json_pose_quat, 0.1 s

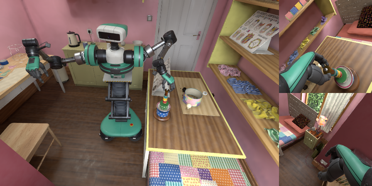R 417 -411 1208, 0 17 -99, 100 10 1, 39, tips 15 10 125, 15 83 126, 6 44 74, -10 40 66, -21 39 59. L 355 421 1077, -1 0 -100, -48 -88 0, 24, tips 16 -28 124, 24 -67 126, 6 -68 126, -10 -40 64, -21 -39 57. Base. Camera 1147 172 1705, -77 4 -64, 2 100 3
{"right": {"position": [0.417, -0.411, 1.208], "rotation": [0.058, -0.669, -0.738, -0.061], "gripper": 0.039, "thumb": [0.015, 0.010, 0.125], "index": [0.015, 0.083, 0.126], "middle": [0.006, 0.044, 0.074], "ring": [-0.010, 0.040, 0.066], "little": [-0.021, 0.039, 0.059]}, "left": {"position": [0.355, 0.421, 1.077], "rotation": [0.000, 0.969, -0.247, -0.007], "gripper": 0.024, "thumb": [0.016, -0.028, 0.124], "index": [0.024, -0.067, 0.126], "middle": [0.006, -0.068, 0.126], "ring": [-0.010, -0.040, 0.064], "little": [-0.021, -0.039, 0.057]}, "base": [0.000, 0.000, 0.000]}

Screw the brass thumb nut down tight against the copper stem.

{"right": {"rotation": [0.057, -0.670, -0.738, -0.061], "index": [0.015, 0.084, 0.126]}, "left": {"position": [0.353, 0.420, 1.076], "rotation": [0.003, 0.880, -0.474, -0.008], "gripper": 0.009, "thumb": [0.017, -0.045, 0.119], "index": [0.023, -0.057, 0.123], "middle": [0.006, -0.058, 0.123], "ring": [-0.010, -0.040, 0.061], "little": [-0.020, -0.040, 0.054]}}
